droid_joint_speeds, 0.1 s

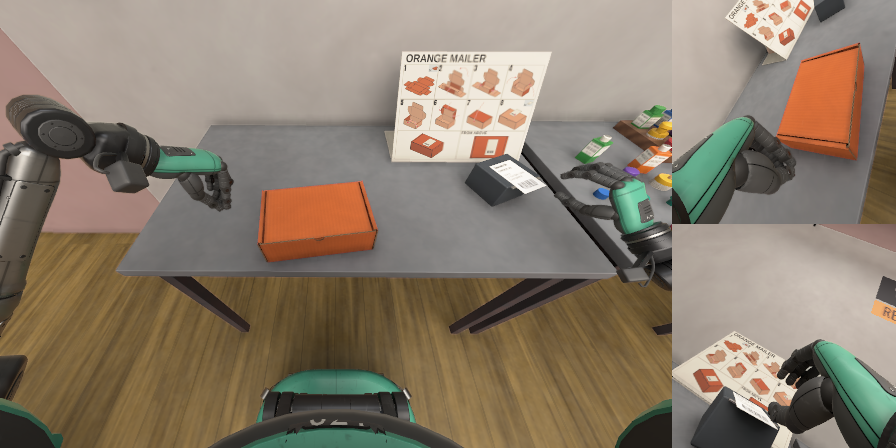R joints -9 73 -3 73 30 56 45, 524 -514 905, 85 36 -39, 35 16 92, 31, tips 15 24 124, 21 70 125, 4 70 125, -13 71 121, -27 73 109. L joints 25 46 -1 127 65 -91 -5, 449 222 930, 0 0 -100, -76 65 0, 0, tips 15 -41 124, 21 -51 126, 4 -50 125, -13 -50 122, -28 -53 109. Torso joints 210. Base. Head 0 43. Camera 153 0 1251, 61 0 -79, 0 -100 0

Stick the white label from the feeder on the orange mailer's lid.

[0.71, -0.41, -0.50, -0.52, -0.43, 0.16, 0.08, 0.68, 0.000, 0.000, 0.000, 0.000, 0.000, 0.000, 0.000, 0.000, 0.000, 0.000, 0.000, 0.000, 0.000, 0.000, 0.000, -0.01, 0.00, 0.01, 0.00, 0.00, 0.00, -0.01, 1.00, 0.000, 0.000, 0.000, 0.000, 0.000, 0.000, 0.000, 0.000, 0.000, 0.000, 0.000, 0.000, 0.000, 0.000, 0.000, 0.000, 0.000, 0.000, 0.00, 0.00, 0.00]
